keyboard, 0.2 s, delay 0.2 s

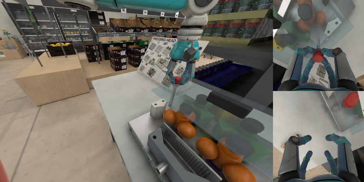R 404 113 -36, -1 100 -1, 74 1 67, 53, tips 0 -33 123, 34 0 124, 0 33 123, -34 0 123. L 148 152 299, 1 100 0, -89 0 -45, 24, tips 0 18 122, 19 0 122, 0 -20 122, -19 0 122. Base. Head 30 34. Camera 1131, 0 56 83, 100 0 0

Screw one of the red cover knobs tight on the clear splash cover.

R> a20 w16 q16 x3 thumb 0 -2 1 index 3 0 1 middle 0 3 1 ring -3 0 1 L> x15
